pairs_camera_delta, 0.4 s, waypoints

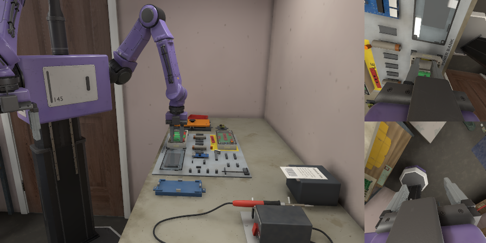R -417 45 624, 0 96 27, -70 20 -69, 94. L -24 78 1159, 0 96 27, -100 -2 8, 31. Base. Camera 439, -1 -96 -27

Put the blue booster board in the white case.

R: position x=+0 y=+0 z=+0 | L: position x=+49 y=+2 z=-58 rotation rx=+0.0 ry=+0.0 rz=-0.1 grip=-11
